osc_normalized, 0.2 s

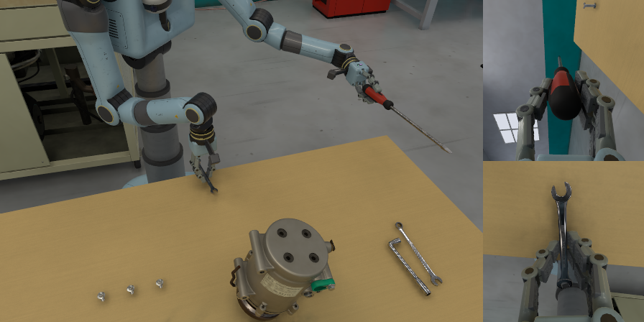R 362 -234 31, 1 0 -100, -59 -81 0, 11. L 719 220 166, 71 -69 -11, -8 8 -99, 30. Camera 851 -938 824, -35 67 -65, 88 47 1

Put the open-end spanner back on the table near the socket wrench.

[0.165, -0.011, 0.048, 0.012, -0.053, -0.394, 1.00, 0.000, 0.000, 0.000, 0.000, 0.000, 0.000, 0.98]
